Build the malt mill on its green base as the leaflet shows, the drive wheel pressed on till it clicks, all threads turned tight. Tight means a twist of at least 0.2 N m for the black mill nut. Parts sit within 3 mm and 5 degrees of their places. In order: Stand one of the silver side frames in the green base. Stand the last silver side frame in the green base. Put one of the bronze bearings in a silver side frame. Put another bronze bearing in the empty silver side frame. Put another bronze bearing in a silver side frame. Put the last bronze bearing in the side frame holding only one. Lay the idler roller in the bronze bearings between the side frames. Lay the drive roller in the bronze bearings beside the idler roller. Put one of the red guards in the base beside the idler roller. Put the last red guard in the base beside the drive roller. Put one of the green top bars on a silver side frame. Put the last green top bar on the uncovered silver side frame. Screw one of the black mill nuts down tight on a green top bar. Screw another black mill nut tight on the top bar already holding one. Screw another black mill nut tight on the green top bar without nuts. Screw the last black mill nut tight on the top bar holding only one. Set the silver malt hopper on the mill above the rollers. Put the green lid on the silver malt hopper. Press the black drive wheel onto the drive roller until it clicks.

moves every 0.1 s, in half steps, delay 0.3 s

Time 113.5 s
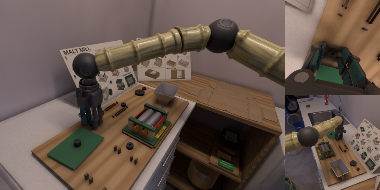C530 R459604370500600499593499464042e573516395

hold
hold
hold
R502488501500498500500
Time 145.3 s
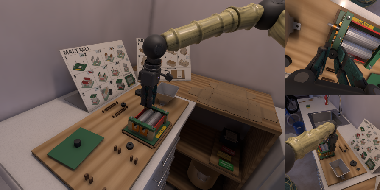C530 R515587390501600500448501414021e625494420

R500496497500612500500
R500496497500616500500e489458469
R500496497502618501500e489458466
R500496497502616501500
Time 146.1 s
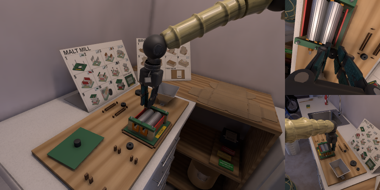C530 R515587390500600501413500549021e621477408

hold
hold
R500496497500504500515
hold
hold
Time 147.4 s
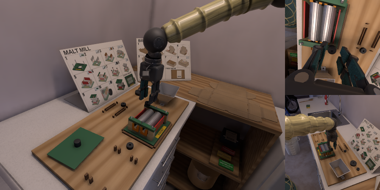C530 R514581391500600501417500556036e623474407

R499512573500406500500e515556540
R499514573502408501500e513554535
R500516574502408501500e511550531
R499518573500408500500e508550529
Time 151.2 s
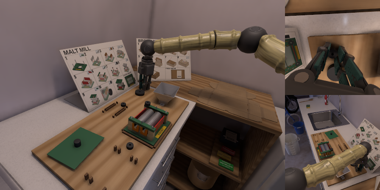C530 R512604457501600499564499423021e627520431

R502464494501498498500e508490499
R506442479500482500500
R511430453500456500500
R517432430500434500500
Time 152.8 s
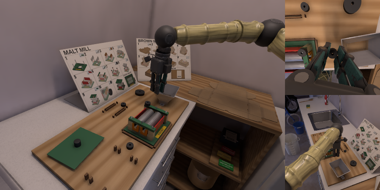C530 R526580407500600501571499571020e643512433

R519510424498428499500e489508501
R513518444498448499500e487508500
R506522467498468499500
R504520482498484499500
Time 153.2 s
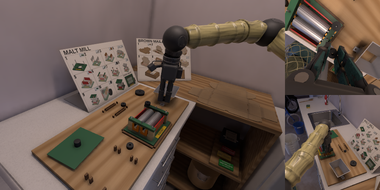C530 R532579387500600501511499599020e643511432

R501514493
hold
hold
hold
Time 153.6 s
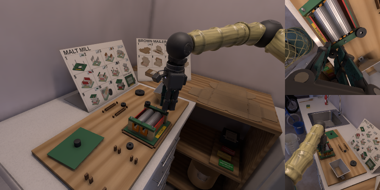C530 R534583379501600501483500599020e640513432

R500504500
R498510499
R500512497
R500510497500506500500
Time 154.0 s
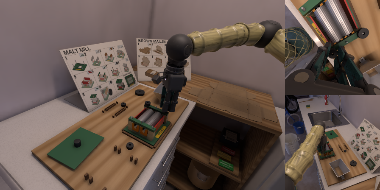C530 R534584378501600500483500599020e640513433

R500506500502542501500e502500501
R500502500502580501500
R500502500500598500500e501486496
R500502500500602500500
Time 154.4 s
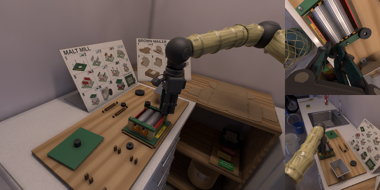C530 R534586378501600500489500599020e640514433

R500502500500604500500e501486496
R500502500500606500500
R500502500502606501500e501480493
R500502500502606501500
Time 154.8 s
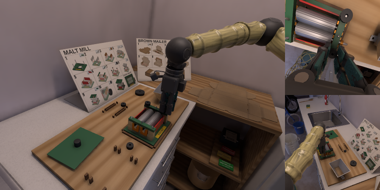C530 R534586378501600500557500582020e640511432

R500502500500608500500e501480493
R500500500500608500500e499484494
R500500500500608500500
R500500500500606500500e497478490
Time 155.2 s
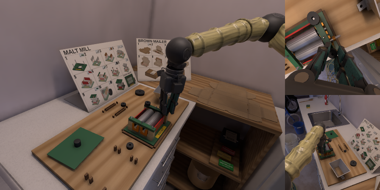C530 R534586378500600500598500518020e640506430

R500500500502606501500
R498500499500608500500e499476489
R498500499501608498500e496478489
R498500499501608498500
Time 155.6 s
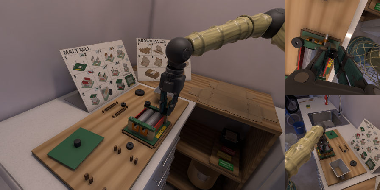C530 R534586378500600500582500442020e640502429

R500500500500608500500e498470486
R500500500502608501500e498472486
R500500500500606500500
R498500499500606500500e494470482
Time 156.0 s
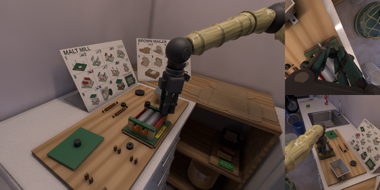C530 R534586378500600500515500401020e640497426

R498500499501608498500e494470482
R498500499500608500500
R498500499500608500500e493462477
R498500499501608498500e490464477
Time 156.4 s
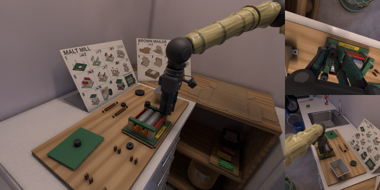C530 R534586378500600500441500420020e639490423

R498500499500606500500
R498500499500608500500e491458470
R498500499501610498500e487458467
R498500499501612498500e487454462
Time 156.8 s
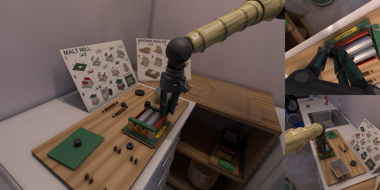C530 R534586378500600500401500487020e638483418

R498500499500612500500e485450458
R498500499502584501500
R498500499500538500500
R498500499500510500500
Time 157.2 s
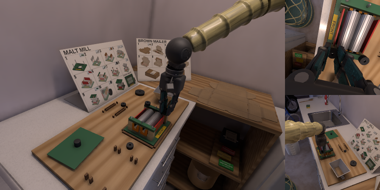C530 R534586378500600500423500564020e636474411

hold
R498500499500498500511
R498500499500470500500e506520518
R500500500500426500500e513540535
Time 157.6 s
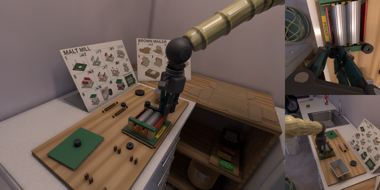C530 R534586378500600500443500582020e634468406

R502500501500396500500e515548542
R500500500500388500500e512548540
R500500497500390500500e510546536
R500500497500392500500e509544530
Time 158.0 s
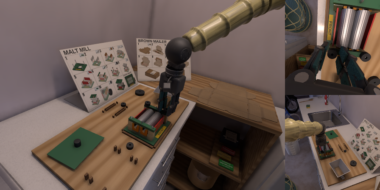C530 R534586378500600500418500557031e635472410

R500500500500392500500e508542529
R500500500500392500500
R500500500500392500500e506536522
R500500497500394500500e506540522
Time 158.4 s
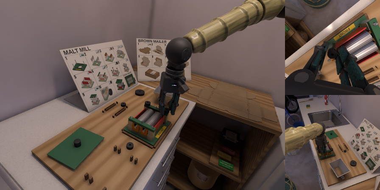C530 R534586378500600500402500480031e638482417

R501500498500394500500
R500500500500394500500e502532517
R498500499500392500500
R501500498501392498500e500532516
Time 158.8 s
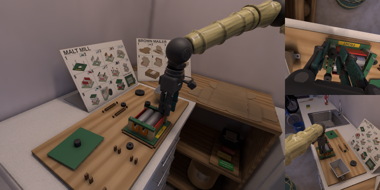C530 R534586378500600500438500421031e639490422

R501500498501394498500
R500500500500394500500e502530514
R498500499500392500500
R501500498500392500500e501528511
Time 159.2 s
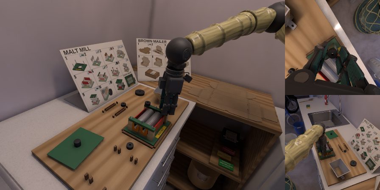C530 R534586378500600500513500401031e640496426

R500500497500392500500
R498500499498394499500e500526510
R500500500500394500500
R500500500500392500500e501522508
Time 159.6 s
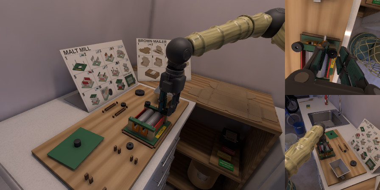C530 R534586378500600501585500448031e640502428

R501500498500392500500
R498500499500394500500e499522507
R498500499500392500500
R500500500500394500500e499522507
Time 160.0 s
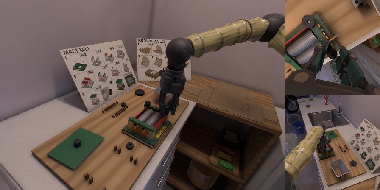C530 R534586378500600500597500524031e640507430

R501498498500396500500
R501500498500398500500e498522506
R500500500500398500500
R500500500500410500500
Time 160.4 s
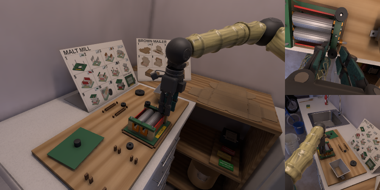C530 R534586378500600500559500581031e640511432

R500498500500448500500e499508502
R500500497
R500500497500498500500
hold
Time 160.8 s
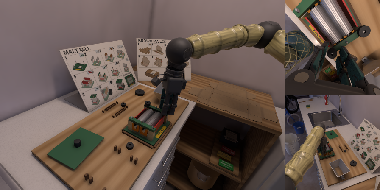C530 R534586378500600500485500599031e640514433

hold
R500500500500542500468
R500500500500584500500e498488496
R500498497500602500500
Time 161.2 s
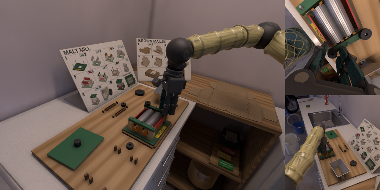C530 R534586378500600500483500598031e640515433

R500500500500604500500e499486494
R500500500500604500500
R500500500500606500500e499484494
R500500500500606500500
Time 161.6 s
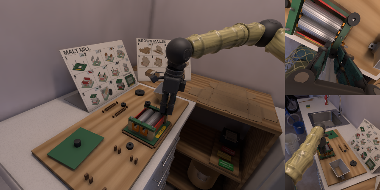C530 R534586378500600500540500592019e640512432

R500500500500606500500e498482493
R498500499500608500500
R498500499500608500500e499480492
R500498500500606500500e499482492
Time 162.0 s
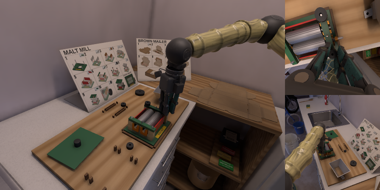C530 R534586378500600500593500537019e640508431

R500498500500608500500e499480492
R500498500500608500500
R500500500500606500500e499474489
R498498499500606500500e497478490
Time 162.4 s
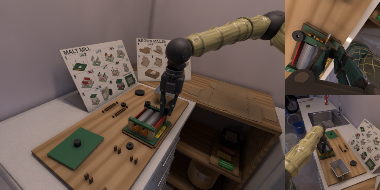C530 R534587378500600500591500459019e640504429

R498498499500608500500e496478489
R498498499500608500500
R498498499501608498500e498470486
R498498499501606498500
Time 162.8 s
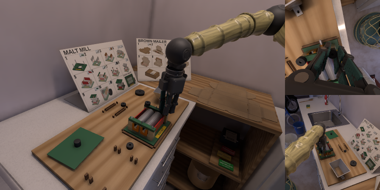C530 R534587378500600500535500406019e640499427

R498498499500606500500e495470483
R498498499500608500500e495470483
R498498499500608500500e495468481
R498498499500606500500e494464478
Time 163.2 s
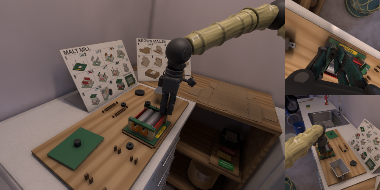C530 R534587378500600500457500410019e639493424

R498498499500608500500e493464477
R498498499500608500500
R498498499500608500500e491458470
R498498499500610500500e491460470
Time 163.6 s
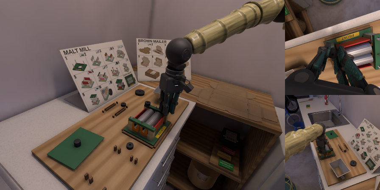C530 R534587378500600500406500467019e638486420

R498498499500612500500e487456465
R498498499500612500500e486452459
R498498499500584500500
R498498499500538500500
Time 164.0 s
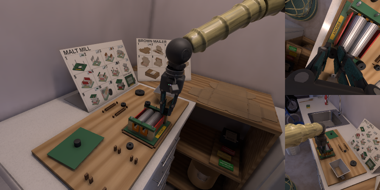C530 R534587378500600500411500546019e637477414

R498498499500510500500
hold
R498498499500498500512
R498498499500470500500e505518517
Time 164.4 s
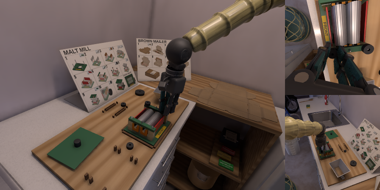C530 R534587378500600500443500582019e635469407

R498498499500426500500e510538533
R500502500501396498500e511550541
R502502501501388498500
R501500498498388499500e511546534
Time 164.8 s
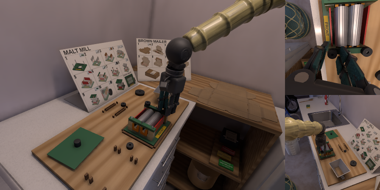C530 R534586378500600500437500578032e635470408

R500498497498390499500e510546533
R500500500500392500500
R500502500500394500500e506538525
R500500497500394500500
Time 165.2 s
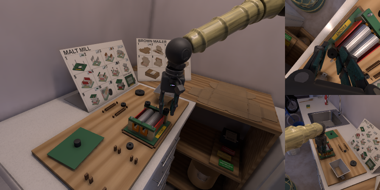C530 R534586378501600500400501499031e637480416

R501500498500392500500e506538522
R500500500500392500500
R500502500500394500500e502534517
R498500499500394500500e502534517
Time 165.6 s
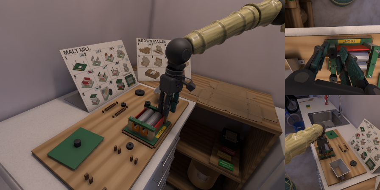C530 R534586378500600500431500428031e639488422

R501500498500392500500
R501498498500392500500e502530514
R501500498501394498500
R498500499500394500500e500526510
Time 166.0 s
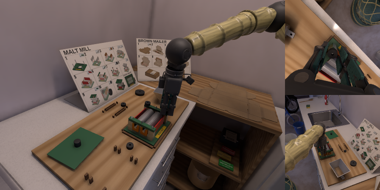C530 R534587378500600500503500400031e639496426

R498500499500392500500
R500500500500392500500e501526511
R501500498500392500500
R500500500500394500500e501522508
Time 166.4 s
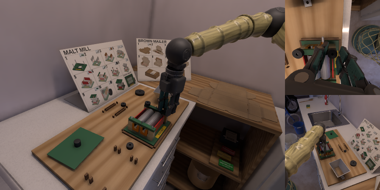C530 R534587378500600500573500432031e640501428

R498500499500394500500e501524508
R498500499500394500500
R501500498500392500500e499520507
R501500498500392500500
